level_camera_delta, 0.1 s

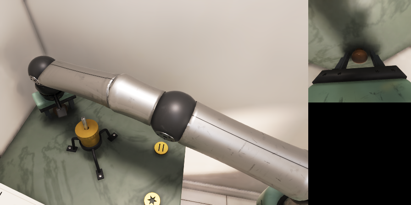R -303 612 496, -15 97 21, -82 0 -58, 66. Camera 1492, 2 75 66, 100 -2 0

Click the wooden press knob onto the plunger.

R500500500500500500460
